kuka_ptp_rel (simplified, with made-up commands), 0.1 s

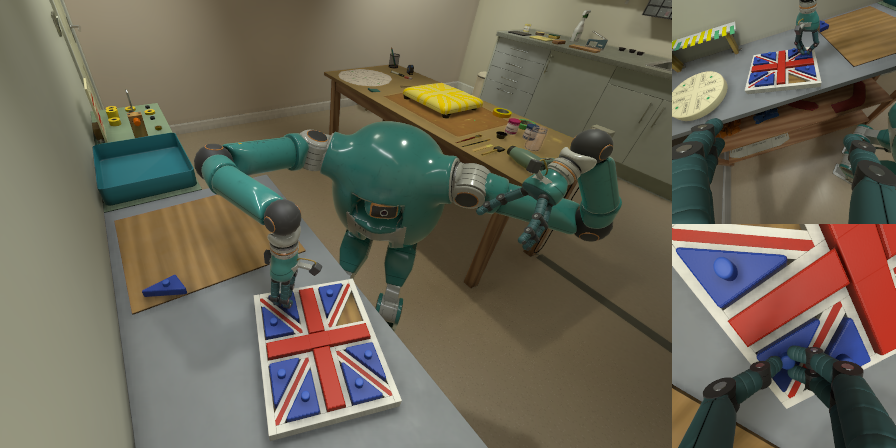R joints 123 60 -76 99 -80 91 -119, 529 -119 53, 2 1 -100, 99 10 2, 5, tips 0 -10 144, 12 12 146, -12 11 146. L joints 10 81 85 131 -52 94 -98, 312 308 251, 51 -53 -68, -82 -54 -20, 126, tips 0 75 145, 12 -74 147, -12 -74 147. Torso joints 329. Base. Camera 1001 138 709, -74 -23 -63, -34 94 5

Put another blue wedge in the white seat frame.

R: PTP_REL {A1 0.08, A2 0.01, A3 0.06, A4 -0.03, A5 0.08, A6 0.10, A7 -0.01}
R: GRIP(0.0)
R: SET_thumb({thumb_x 0.0, thumb_y -7.0, thumb_z 3.0})
R: SET_index({index_x 0.0, index_y 5.0, index_z 3.0})
R: SET_middle({middle_x 0.0, middle_y 4.0, middle_z 2.0})
